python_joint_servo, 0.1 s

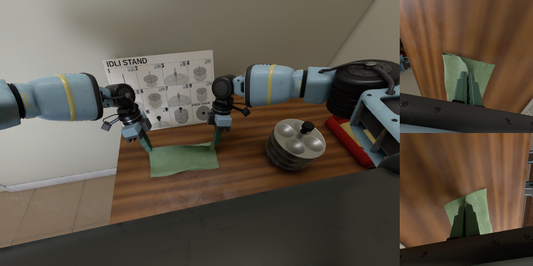R joints 104 29 -106 82 111 -77 -39, 468 -142 65, -36 16 -92, -93 5 37, 2. L joints 114 20 -124 75 -51 68 121, 486 113 67, -37 -19 -91, 93 -17 -34, 2. Torso joints 460. Base. Camera 152 -14 568, 58 -12 -80, -20 -98 0
right.servo_j([1.821, 0.511, -1.858, 1.426, 1.939, -1.341, -0.676])
right.gripper.move(0.002)
left.servo_j([1.988, 0.343, -2.161, 1.304, -0.885, 1.186, 2.113])
left.gripper.move(0.002)
torso.move(0.460)
base.move(0.000, 0.000, 0.000)

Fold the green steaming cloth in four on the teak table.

right.servo_j([1.781, 0.455, -1.853, 1.295, 1.960, -1.380, -0.731])
right.gripper.move(0.004)
left.servo_j([1.927, 0.291, -2.150, 1.159, -0.861, 1.242, 2.054])
left.gripper.move(0.000)
